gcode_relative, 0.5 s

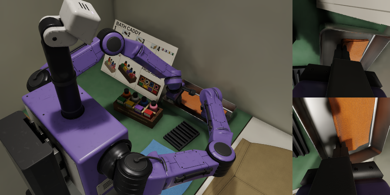R 649 -124 32, 32 5 -95, 94 14 32, 5. L 622 66 32, 31 4 -95, 94 15 32, 5. Base. Camera -180 -578 1062, 48 53 -70, 74 -68 0

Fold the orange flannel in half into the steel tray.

T1 G91 G1 X-1.8 Y-0.7 Z-1.6 A0.0 B0.0 C0.0 S4.3
T2 G91 G1 X-2.2 Y-0.7 Z-1.8 A0.2 B0.2 C-0.1 S4.4
